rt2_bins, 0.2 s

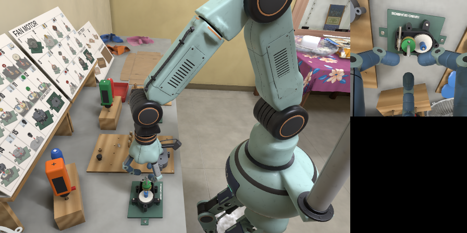R 384 89 115, 0 0 -100, 39 92 0, 30, tips 0 -23 133, 20 11 133, -20 11 133. Base. Camera 357 527 671, -9 -80 -60, -100 5 8

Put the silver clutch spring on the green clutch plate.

0 128 128 128 128 128 128 224 128 129 129 128 128 128 128 128 128 128 128 128
